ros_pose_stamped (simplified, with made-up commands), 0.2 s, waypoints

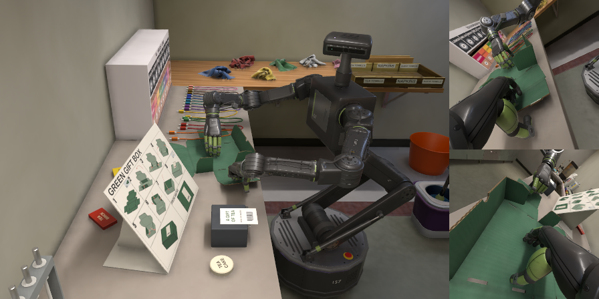R 553 -34 16, 1 1 -100, 10 99 1, 80, tips 15 -2 124, 21 93 125, 4 94 125, -12 94 122, -28 95 107. L 505 253 12, 3 -18 -98, -12 98 -19, 31, tips 16 -15 107, 16 -78 108, 6 -44 74, -10 -40 66, -22 -39 59. Base. Camera 802 1371 804, -17 -86 -49, -98 19 2
right_pose: {position: {x: 0.5534, y: -0.0343, z: 0.0163}, orientation: {x: 0.051, y: 0.999, z: 0.004, w: 0.004}}
right_gripper: {position: 0.0805}
right_thumb: {thumb_x: 0.0146, thumb_y: -0.0020, thumb_z: 0.1244}
right_index: {index_x: 0.0207, index_y: 0.0926, index_z: 0.1253}
right_middle: {middle_x: 0.0036, middle_y: 0.0943, middle_z: 0.1245}
right_ring: {ring_x: -0.0125, ring_y: 0.0944, ring_z: 0.1218}
right_little: {little_x: -0.0275, little_y: 0.0955, little_z: 0.1067}
left_pose: {position: {x: 0.5046, y: 0.2535, z: 0.0124}, orientation: {x: -0.060, y: 0.994, z: -0.093, w: 0.009}}
left_gripper: {position: 0.0307}
left_thumb: {thumb_x: 0.0158, thumb_y: -0.0151, thumb_z: 0.1071}
left_index: {index_x: 0.0163, index_y: -0.0780, index_z: 0.1078}
left_middle: {middle_x: 0.0061, middle_y: -0.0436, middle_z: 0.0740}
left_ring: {ring_x: -0.0097, ring_y: -0.0401, ring_z: 0.0662}
left_little: {little_x: -0.0216, little_y: -0.0391, little_z: 0.0594}
base: {forward: 0.0000, left: 0.0000, turn_left: 0.000}

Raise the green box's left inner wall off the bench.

right_pose: {position: {x: 0.5525, y: -0.0364, z: 0.0028}, orientation: {x: 0.052, y: 0.999, z: -0.003, w: -0.001}}
right_gripper: {position: 0.0780}
right_thumb: {thumb_x: 0.0147, thumb_y: 0.0011, thumb_z: 0.1245}
right_index: {index_x: 0.0207, index_y: 0.0929, index_z: 0.1255}
right_middle: {middle_x: 0.0036, middle_y: 0.0932, middle_z: 0.1255}
right_ring: {ring_x: -0.0124, ring_y: 0.0944, ring_z: 0.1217}
right_little: {little_x: -0.0274, little_y: 0.0955, little_z: 0.1066}
left_pose: {position: {x: 0.5044, y: 0.2558, z: 0.0045}, orientation: {x: -0.060, y: 0.993, z: -0.098, w: 0.010}}
left_gripper: {position: 0.0306}
left_thumb: {thumb_x: 0.0161, thumb_y: -0.0152, thumb_z: 0.1066}
left_middle: {middle_x: 0.0061, middle_y: -0.0443, middle_z: 0.0739}
left_ring: {ring_x: -0.0097, ring_y: -0.0401, ring_z: 0.0663}
left_little: {little_x: -0.0213, little_y: -0.0385, little_z: 0.0596}
